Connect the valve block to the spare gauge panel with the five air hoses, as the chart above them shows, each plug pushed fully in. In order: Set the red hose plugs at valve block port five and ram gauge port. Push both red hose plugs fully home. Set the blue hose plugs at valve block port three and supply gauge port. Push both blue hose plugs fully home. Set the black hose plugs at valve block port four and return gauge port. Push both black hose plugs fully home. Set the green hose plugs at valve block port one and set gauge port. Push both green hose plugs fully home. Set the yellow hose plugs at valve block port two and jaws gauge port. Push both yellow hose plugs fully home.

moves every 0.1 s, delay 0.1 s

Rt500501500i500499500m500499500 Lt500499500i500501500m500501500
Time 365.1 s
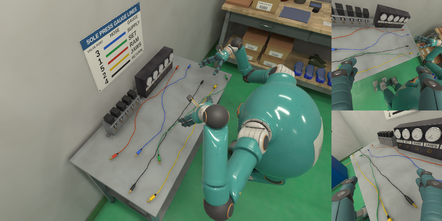C551 R566698487425543451459528587126t500425646i512574647m488574647e651736512 L530657373489573567575461554126t500575645i512426647m488426647e543673288

R499500501t500509500i500491500m500491500 L499501500t500491500i500509500m500509500
R498501502t500512500i500488500m500488500 L497502500t500488500i500512500m500512500
R498501502t500511500i500489500m500489500 Lt500489500i500511500m500511500
Rt500508499i500490499m500490499 Lt500492500i500511500m500511500
Rt500506500i500489500m500489500 Lt500493500i500511500m500511500
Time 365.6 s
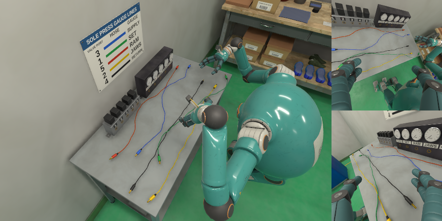C551 R566698488425544451459528587108t500436646i512562647m488562647e650735512 L529658373490573567575461554109t500564646i512438647m488438647e543673287

Rt500506500i500489500m500489500 Lt500494500i500511500m500511500
Rt500506500i500488500m500488500 Lt500494500i500511500m500511500
Rt500507500i500489500m500489500 Lt500494500i500511500m500511500
Rt500508500i500489500m500489500 Lt500493500i500511500m500511500
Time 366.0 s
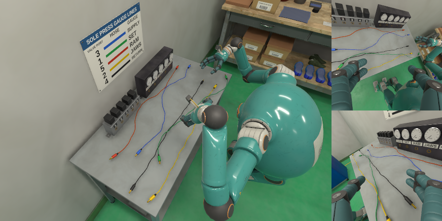C551 R566698488425543451459528587085t500445646i512547647m488547647e650735512 L529658373489573567575461554086t500555646i512452647m488452647e543673287

Rt500508500i500488500m500488500 Lt500492500i500511500m500511500
Rt500509500i500488500m500488500 Lt500491500i500512500m500512500
Rt500509500i500488500m500488500 L499501500t500491500i500512500m500512500
Rt500509500i500488500m500488500 L497503502499499499500t500491500i500512500m500512500
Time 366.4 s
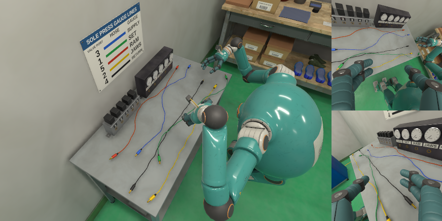C551 R566698488425543451459528587065t500453646i512536647m488536647e650735512 L529658373489573567575461554067t500547646i512463647m488463647e543673287

Rt500511500i500489500m500489500 L495505504498498499500t500491500i500512500m500512500
Rt500512500i500494500m500494500 L493507506497497499500t500489500i500506500m500506500e495496505
Rt500512500i500496500m500496500 L492510507496496498500t500488500i500505500m500505500e493497506
Rt500512500 L490512509495495498500t500487500e493495506
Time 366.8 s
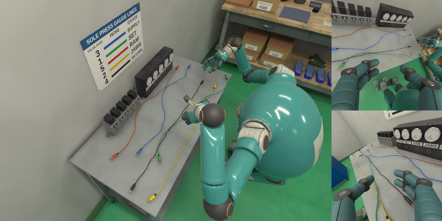C551 R566698488425544451459528587040t500466646i512523647m488523647e650736512 L527660374489575565573462557043t500536646i512476647m488476647e542673288

Rt500506498i500494498m500494498 L488515510494494498500t500495499i500506499m500506499e493495506
Rt500501500i500499500m500499500 L487517510493493498500i500501500m500501500e491494509
Rt500506498i500496499m500496499 L486518510492492499500t500496500e491493509
Rt500515495i500491497m500491497 L484520510492491499500t500496500e492490510
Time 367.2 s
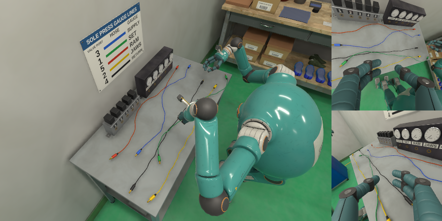C551 R566698488425544451459528587027t500475645i512519646m488519646e650736512 L522667378486581556566465567029t500526645i512480647m488480647e539670291

Rt500500501i500501500m500501500 L483522510491490500500i500499500m500499500e493490508
Rt500497502i500504501m500504501 L483523508490489501500e492489510
L482524506490488501500e493489510
L481524504490487502500e493488511
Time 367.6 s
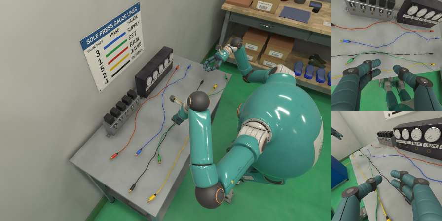C551 R566698488425544451459528587021t500480645i512518646m488518646e650735512 L514677382479588542555476580027t500523646i512479647m488479647e535666296

L481524501489487504500e494487510
L480523498489487505500e496485509
L479523495490486506500e498486508
L479520491490486508500e499485508
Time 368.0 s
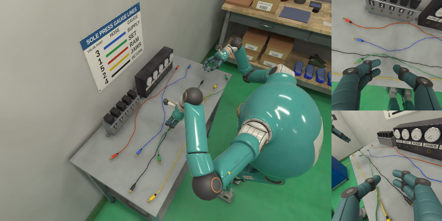C551 R566698488425544451459527587025t500478646i512521646m488521646e651735512 L505688382468592521538492592027t500523646i512479647m488479647e533660300

L479518488490486508500e500485508
L479515485491486509500e501485508
L479514481491486510500e503486506
L480511478491486511500e504484505
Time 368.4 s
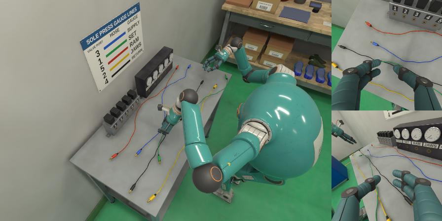C551 R566698488425544451459528587025t500478646i512521646m488521646e651735512 L494696376453588496515512598027t500523646i512479647m488479647e533651304

L481508476492487511500e506485504
L482506474493488510500e507486502
L484504473493488510500e507486502
L486502472494489511500e508487501
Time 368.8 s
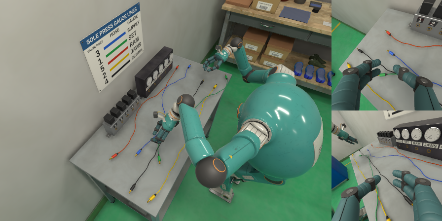C551 R566698488425544451459528587025t500478646i512521646m488521646e650735513 L486699366443579479495523597027t500523646i512479647m488479647e535647305

L487501473494490510500e507489500
L489498474495491510500
L491499474496492509500
L493497476497493508500e509492498
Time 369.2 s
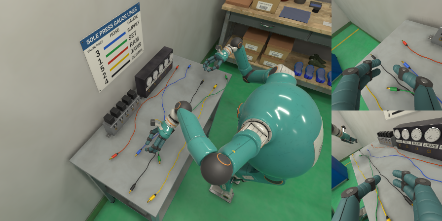C551 R566698488425544451459528587025t500478646i512521646m488521646e650735512 L480699352435565461474529592027t500523646i512479647m488479647e540640305

L495497478497493507500e506496498
L496498480497494506500e505496499
L496498483497495505500e504496499
L497498487498496505500e504497499
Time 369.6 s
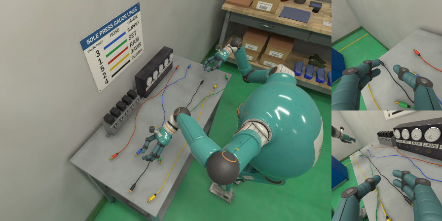C551 R566698488425543451459528587025t500478646i512521646m488521646e650735512 L478698343433557453464529588027t500523646i512479647m488479647e542638305

L499498490499497504500e504498499
L500499493e503498498
Le501499499
L500500499
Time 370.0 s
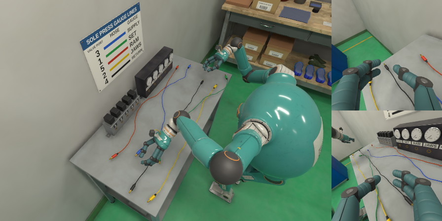C551 R566698488424543451459528587025t500478646i512521646m488521646e650735512 L477696338432553449458529586027t500523646i512479647m488479647e544637304

hold
hold
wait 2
R499500500
R497499500501500501500
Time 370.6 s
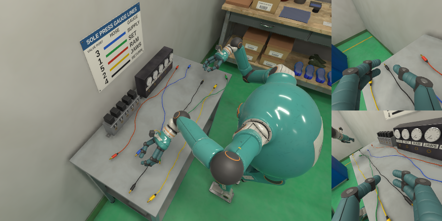C551 R566698488425544451459528587025t500478646i512521646m488521646e650735512 L477696338432553449458529586027t500523646i512479647m488479647e544637304

R494497500502501502500
R491496499502501503500e499497503
R488495499502501504500e500496504
R486494500503501505500e499495505
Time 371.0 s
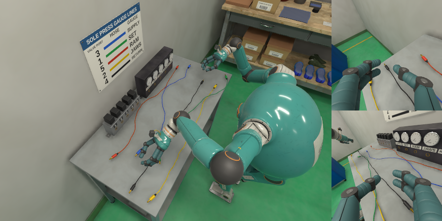C551 R562697488422542453459523588025t500478646i512521646m488521646e649734513 L477696338432553449458529586027t500523646i512479647m488479647e544637304

R484493499504502507500e497495504
R482492498505502508500e497495504
R481491497506502508500e496493505
R479490498507502509500e496491506
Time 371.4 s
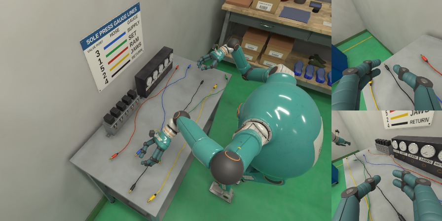C551 R555694487417537457459513590025t500478646i512521646m488521646e648732515 L477696338432553449458529586027t500523646i512479647m488479647e544637304

R478489497508502511500e496491506
R478488496509502512500e496491506
R477487495510501513500e496489507
R477485493511501514500e495488507
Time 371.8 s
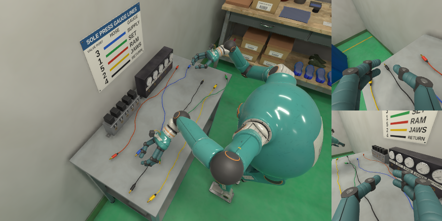C551 R545688486411528464461495592025t500478646i512521646m488521646e646728518 L477697338432553449458529586027t500523646i512479647m488479647e544637304

R478485492513501515500e496488507
R479485490515500517500e496487508
R481486489516499518500e497487508
R483488487519499519500e497488507
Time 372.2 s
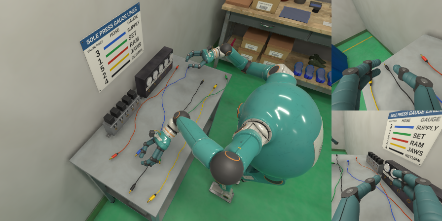C551 R535682482406513469466467588025t500478646i512521646m488521646e644722521 L477697338432553449458529586027t500523646i512479647m488479647e544637304

R485491486523499520500e498487506
R488497485526499521500e500489505
R492501483529498522500e501491505
R496507480531497522500e502492505
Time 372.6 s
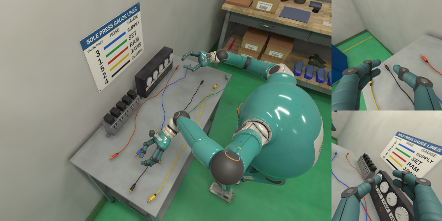C551 R529678476405495468482429567025t500478646i512521646m488521646e643716524 L477696338432553449458529586027t500523646i512479647m488479647e544637304

R500511476532495522500e502492504
R506517471534493522500e503492504
R512523466535491522500e503492504
R517528464535489522500
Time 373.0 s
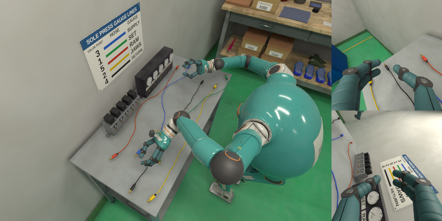C551 R530684464413483454507403522025t500478646i512521646m488521646e644713526 L477696338432553449458529586027t500523646i512479647m488479647e544637304

R521529464535487521500
R522527468535487520500
R520521474535488520500e497478507
R516514481534490520500e495476507
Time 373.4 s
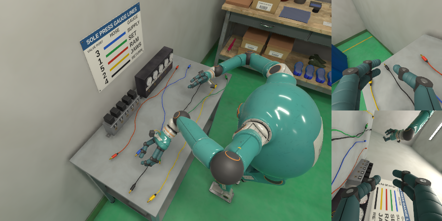C551 R540696448428488431539411475025t500478646i512521646m488521646e645708528 L477696338432553449458529586027t500523646i512479647m488479647e544637304

R511508488534492519500e494471507
R507502494533493520500
R504499499533494521500
R502499503533496520500e497466505
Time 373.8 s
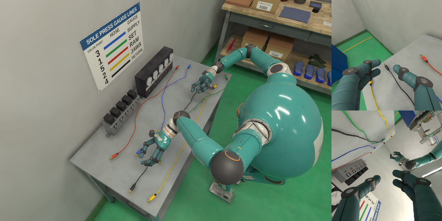C551 R545700443439509421568456442025t500478646i512521646m488521646e642692532 L477696338432553449458529586027t500523646i512479647m488479647e544637304

R501498506532496520500
R499498510532496520500
R497496514532497520500e503468502
R496494517532498520500e504472500
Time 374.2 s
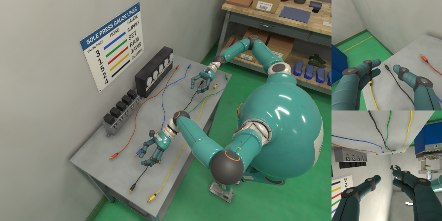C551 R544700447438526426577504436025t500478646i512521646m488521646e642682533 L477696338432553449458529586027t500523646i512479647m488479647e544637304

R495493519532498520500
R494490521531498519500
R494488521532498518500
R497491516535496515500e502470495
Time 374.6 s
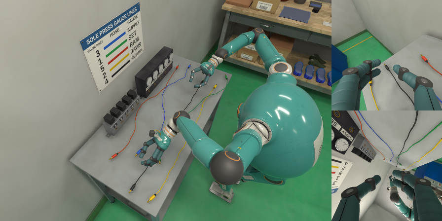C551 R542696457429541443569559457025t500478646i512521646m488521646e645667532 L477696338432553449458529586027t500523646i512479647m488479647e544637304

R502500506536494508500e494468493
R509510495535492498500e485475493
R516519490531491491500e479479491
R522523490528491487500e478477489
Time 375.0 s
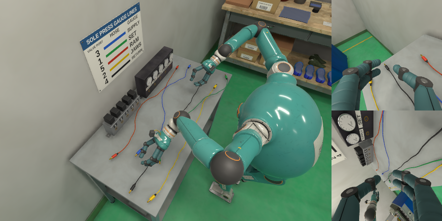C551 R545700458435566462571571501025t500478646i512521646m488521646e640655529 L477697338432553449458529586027t500523646i512479647m488479647e544637304

R526521494526491486500
R528517499526491486500
R529514503526491486500
R527510508526492487500
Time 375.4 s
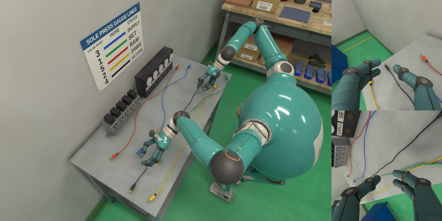C551 R556708457453586482580550533025t500478646i512521646m488521646e633648525 L477696338432553449458529586027t500523646i512479647m488479647e544637304

R526507514526493488500e484478483
R523503520526494490500e488477483
R519500525526495491500
R515497531527497493500
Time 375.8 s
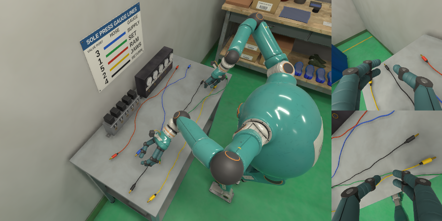C551 R568710465469594514581519555025t500478646i512521646m488521646e627639519 L477696338432553449458529586027t500523646i512479647m488479647e544637304

R510494537527498495500e494485487
R505492541526500498500e498486490
R502490541524501500500e499490492
R500489538521502501500e500493495
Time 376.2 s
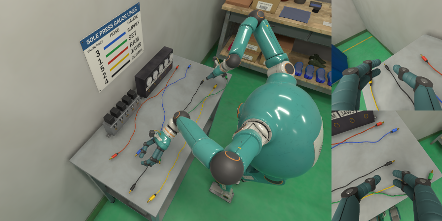C551 R572707483474583550581490558025t500478646i512521646m488521646e624633514 L477696338432553449458529586027t500523646i512479647m488479647e544637304

R500489533518502502500e500495495
R500489528516502502500e501495497
R500489524514502502500e500496497
R500490520512501502500e500497497
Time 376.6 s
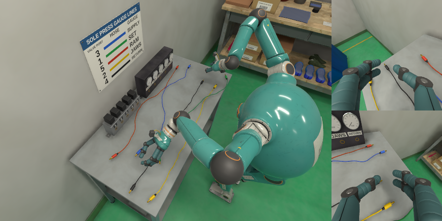C551 R572701497474566570582477552025t500478646i512521646m488521646e625630512 L477696338432553449458529586027t500523646i512479647m488479647e544637304

R501491516510501502500e501497498
R501493512508501501500
R501495509506501501500
R501496506504500501500
